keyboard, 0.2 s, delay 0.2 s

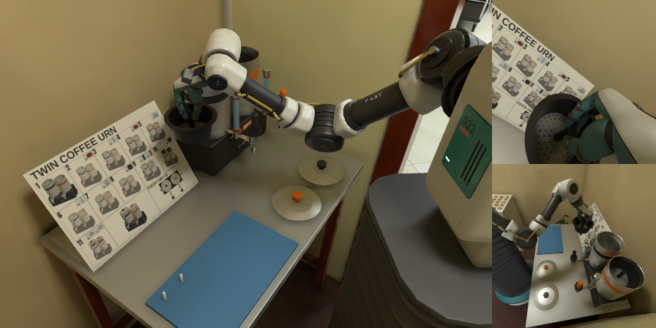R -143 519 830, 0 100 0, -82 0 57, 8, tips 15 33 124, 24 56 125, 7 56 125, -10 43 56, -22 42 51. Base. Camera 833, 0 64 77, 100 -1 0

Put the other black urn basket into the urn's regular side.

> d3 r39 w37 x8
